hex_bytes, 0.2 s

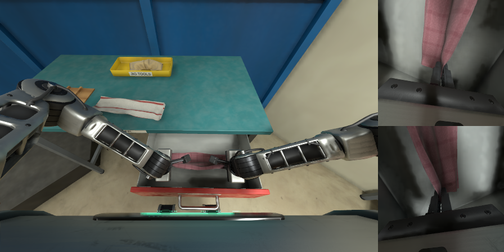R 167 554 175, 0 95 30, 1 -30 95, 4. L -91 554 179, 0 95 30, 0 30 -95, 4. Base. Head 0 55. Camera 1297, 0 82 57, 100 0 0

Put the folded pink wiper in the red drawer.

8018017FA800800800F118008057FE800800800F19800800800800800
